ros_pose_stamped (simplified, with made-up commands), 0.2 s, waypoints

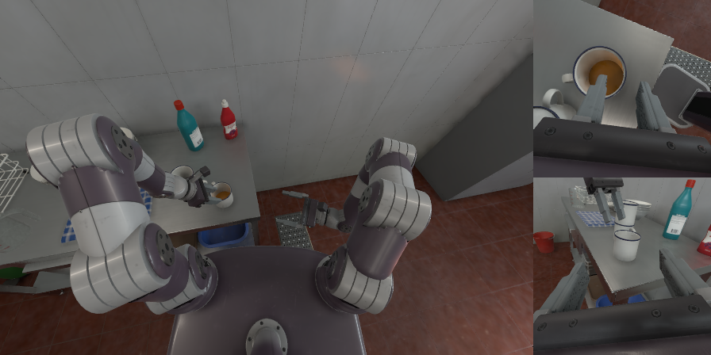R 311 -58 132, 27 96 -7, 92 -24 32, 94. L 357 198 134, 31 -43 -85, -90 -42 -11, 40. Head 0 56. Camera 11 2 772, 56 0 -83, 0 -100 0
right_pose: {position: {x: 0.3110, y: -0.0582, z: 0.1322}, orientation: {x: -0.506, y: -0.529, z: -0.603, w: 0.318}}
right_gripper: {position: 0.0940}
left_pose: {position: {x: 0.3574, y: 0.1983, z: 0.1335}, orientation: {x: 0.803, y: -0.529, z: 0.256, w: 0.099}}
left_gripper: {position: 0.0404}
head: {pan: -0.001, tilt: 0.979}

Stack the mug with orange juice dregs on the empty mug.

right_pose: {position: {x: 0.3112, y: -0.0587, z: 0.1324}, orientation: {x: -0.506, y: -0.529, z: -0.603, w: 0.318}}
left_pose: {position: {x: 0.3571, y: 0.1929, z: 0.1230}, orientation: {x: 0.803, y: -0.529, z: 0.257, w: 0.099}}
head: {pan: 0.008, tilt: 0.978}
